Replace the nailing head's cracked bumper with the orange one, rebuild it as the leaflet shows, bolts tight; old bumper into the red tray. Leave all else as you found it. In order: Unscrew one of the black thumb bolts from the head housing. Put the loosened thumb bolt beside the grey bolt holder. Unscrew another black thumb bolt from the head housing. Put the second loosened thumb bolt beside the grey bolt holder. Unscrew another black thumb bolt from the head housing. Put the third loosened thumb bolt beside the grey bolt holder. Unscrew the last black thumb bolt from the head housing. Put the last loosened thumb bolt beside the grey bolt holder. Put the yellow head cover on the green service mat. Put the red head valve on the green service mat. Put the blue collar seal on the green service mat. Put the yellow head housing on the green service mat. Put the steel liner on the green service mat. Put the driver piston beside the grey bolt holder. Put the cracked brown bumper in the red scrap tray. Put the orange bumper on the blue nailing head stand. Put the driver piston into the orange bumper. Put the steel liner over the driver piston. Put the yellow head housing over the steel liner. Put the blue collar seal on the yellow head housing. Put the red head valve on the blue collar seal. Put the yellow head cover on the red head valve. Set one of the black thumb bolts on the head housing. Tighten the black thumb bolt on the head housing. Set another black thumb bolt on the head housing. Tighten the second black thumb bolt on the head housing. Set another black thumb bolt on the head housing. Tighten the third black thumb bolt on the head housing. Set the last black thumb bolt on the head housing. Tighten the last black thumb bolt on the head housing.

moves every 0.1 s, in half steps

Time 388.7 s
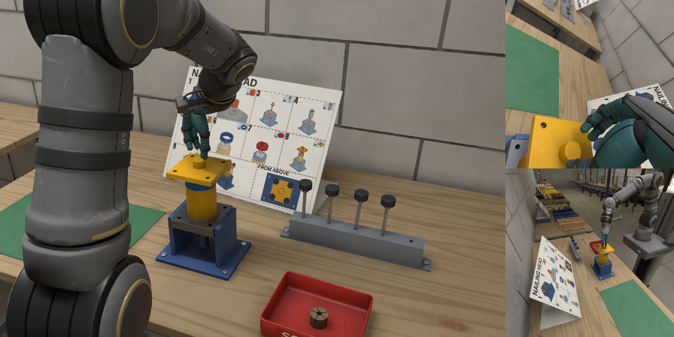C528 R480595441499600499450501586033t512517604i520562605m505562605e473520352

R500500500
R500502500
hold
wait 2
R519496504502502499500t500498500i500503500m500503500
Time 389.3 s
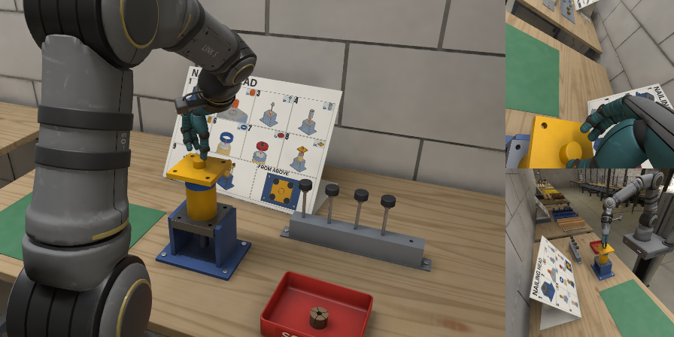C528 R480595441499600499450501586033t512517604i520562605m505562605e473520352

R540494511502508499500t500496500i500504500m500504500
R578490522502514499500
R603490530502520499500
R606498530502520499500e521520541
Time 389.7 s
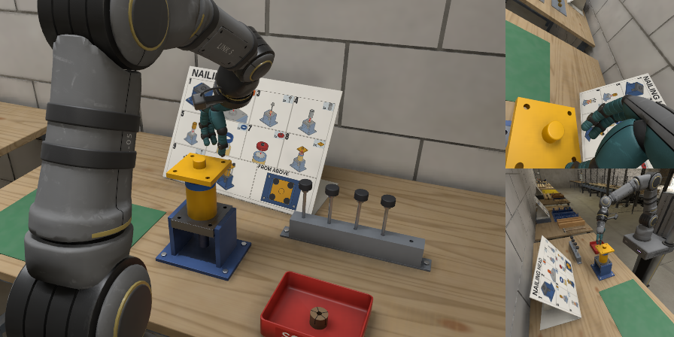C528 R491594444500600499456500590040t512513604i520565605m505565605e475522355

R591506525502518499500
R577518521500516500500
R574526520500516500500
R589548525500518500500
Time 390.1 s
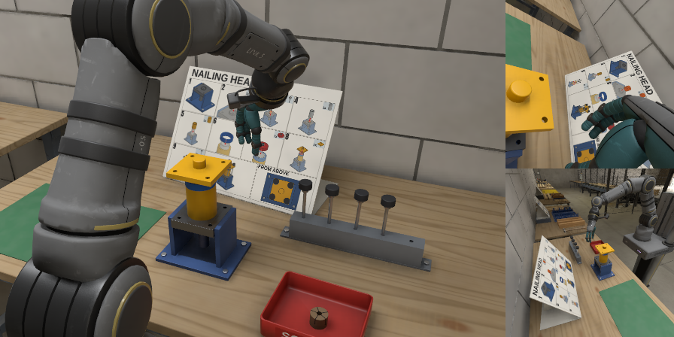C528 R505596449500600500465500594040t512513604i520566605m505566605e479525362

R603566530502520499500
R613580533502522499500
R612582532502522499500
R591570525500518500500
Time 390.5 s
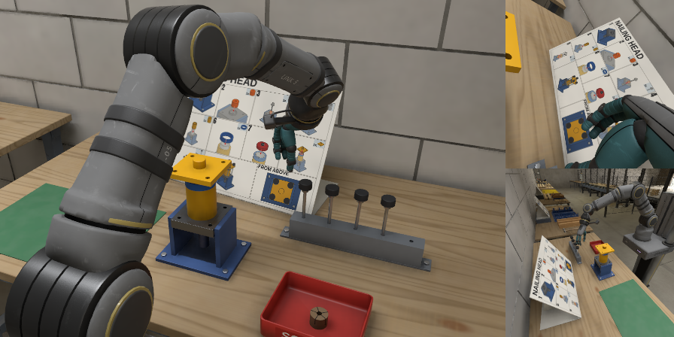C528 R523608454500600500477500597040t512513604i520566605m505566605e488535371

R567552517500514500500
R537528510
R517512504502504499500
hold
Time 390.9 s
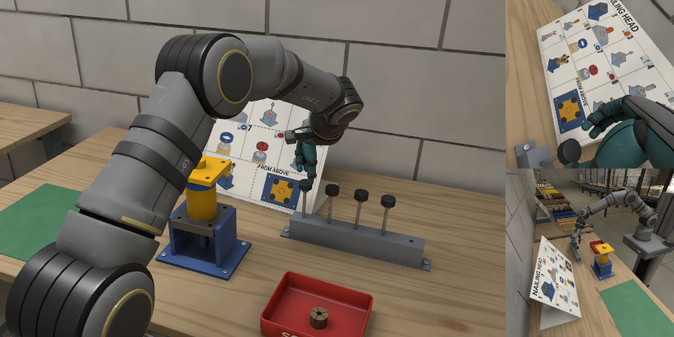C528 R532615456500600499483501599040t512513604i520566605m505566605e492541375

hold
R500498500
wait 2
R500512500t501506500i500495500m500495500
R500524500
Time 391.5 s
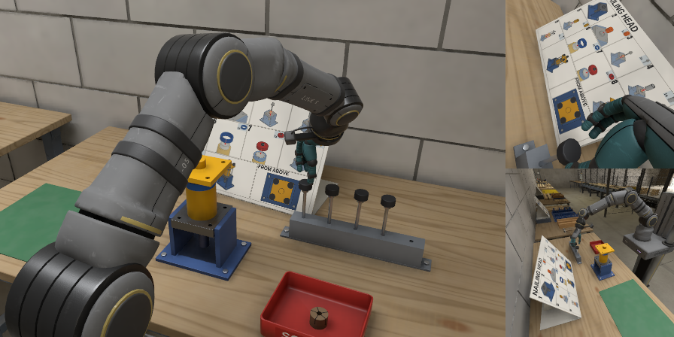C528 R532616457500600500483500599039t512514604i520565606m505565605e492541375

R500534500501500497500t500506500i500495500m500495500
R499532498t500505500i500494500m500495500
R499522498t500504500i500494500m500495500
Rt500504500i500494500m500495500
